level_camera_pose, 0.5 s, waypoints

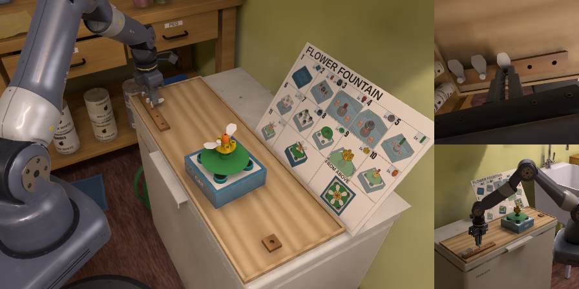R -207 688 991, 5 100 4, 56 1 -83, 8. Base. Camera 746, 0 67 75, 100 0 0
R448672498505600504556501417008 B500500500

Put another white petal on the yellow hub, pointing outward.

R480647467510599504535500406007
